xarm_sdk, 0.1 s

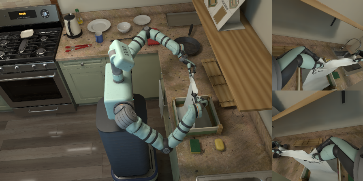R 475 -94 1284, -14 88 -46, 95 0 -30, 0, tips 13 34 105, 18 42 105, 4 40 106. L 473 110 1284, -15 -88 -46, -95 1 30, 0, tips 14 -35 105, 19 -43 106, 5 -40 105. Base. Camera 116 -968 2421, -2 65 -76, 100 -5 -7
right.set_servo_cartesian([475.2, -93.6, 1284.3, -146.9, -57.1, 61.3])
right.set_gripper_position(0)
right.move_thumb(12.7, 34.5, 105.0)
right.move_index(18.3, 41.7, 105.4)
right.move_middle(4.0, 39.5, 105.7)
left.set_servo_cartesian([473.4, 109.9, 1284.2, 147.0, -56.9, -61.9])
left.set_gripper_position(0)
left.move_thumb(13.8, -35.1, 105.5)
left.move_index(19.2, -43.4, 105.9)
left.move_middle(4.7, -40.1, 105.3)
base.move(0.0, 0.0, 0.0)

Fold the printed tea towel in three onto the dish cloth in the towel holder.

right.set_servo_cartesian([490.5, -93.6, 1268.8, -148.9, -54.7, 63.5])
right.set_gripper_position(4)
right.move_thumb(16.3, 61.2, 92.1)
right.move_index(15.8, 23.0, 96.5)
right.move_middle(4.2, 29.6, 99.7)
left.set_servo_cartesian([489.3, 110.5, 1269.6, 149.6, -54.5, -64.5])
left.move_thumb(16.1, -62.5, 92.6)
left.move_index(15.4, -25.3, 97.2)
left.move_middle(4.2, -32.1, 100.8)
base.move(0.1, -0.1, 0.0)
